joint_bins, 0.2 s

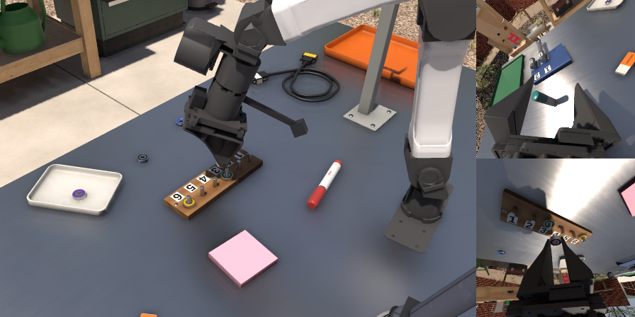R joints 25 10 107 44 87 -10, 378 -152 65, 28 19 -94, -57 82 0, 21. L joints -51 -75 169 34 42 104, 270 313 125, 91 -6 -42, -35 -68 -64, 75. Camera 21 402 600, 40 -67 -63, -84 -54 4

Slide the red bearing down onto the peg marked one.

119 118 137 127 133 143 37 128 128 128 128 128 128 255
